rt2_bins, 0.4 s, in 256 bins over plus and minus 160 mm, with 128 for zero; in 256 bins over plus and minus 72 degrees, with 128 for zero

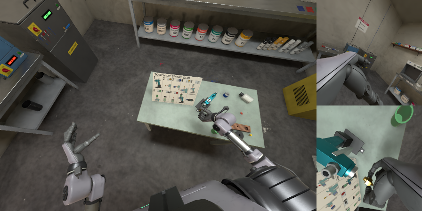R 373 -395 188, 87 40 -29, -27 -12 -96, 9, tips 15 29 108, 22 60 109, 5 45 62, -12 43 56, -28 40 51. L 383 286 451, 78 -52 -36, -61 -76 -22, 96, tips 15 12 123, 26 -105 124, 5 -106 125, -16 -106 122, -40 -102 103. Base. Head -18 69. Camera 213 -17 958, 34 -11 -93, -31 -95 0

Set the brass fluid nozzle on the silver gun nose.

0 129 125 128 128 128 128 255 128 128 128 128 128 128 128 128 128 128 128 128 128 128 128 128 128 128 128 128 128 0 128 128 128 128 128 128 128 128 128 128 128 128 128 128 128 128 128 128 128 128
